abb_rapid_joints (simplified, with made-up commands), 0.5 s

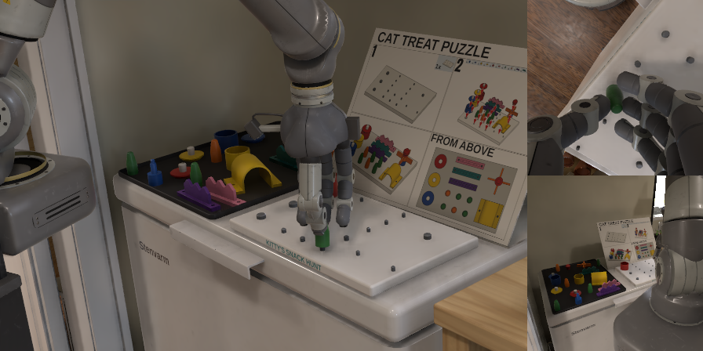R joints 49 23 -15 117 -4 49 -98, 279 -414 76, -1 0 -100, 96 28 0, 11, tips 0 -17 175, 30 10 177, 0 17 178, -30 11 177. Torso joints 743. Base. Camera -755 -1031 591, 77 53 -35, 54 -84 -9
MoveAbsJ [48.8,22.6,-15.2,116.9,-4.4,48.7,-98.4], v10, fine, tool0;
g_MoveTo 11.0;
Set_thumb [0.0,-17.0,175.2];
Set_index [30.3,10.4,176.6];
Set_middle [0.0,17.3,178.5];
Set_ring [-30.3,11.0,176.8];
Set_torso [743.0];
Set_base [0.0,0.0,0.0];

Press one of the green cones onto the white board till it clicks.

MoveAbsJ [49.4,23.7,-15.0,117.3,-3.3,46.9,-98.7], v30, fine, tool0;
g_MoveTo 0.0;
Set_thumb [0.0,-12.6,173.1];
Set_index [30.3,10.3,176.7];
Set_middle [0.0,8.4,175.4];
Set_ring [-30.3,10.9,176.8];
Set_base [0.1,0.0,0.0];
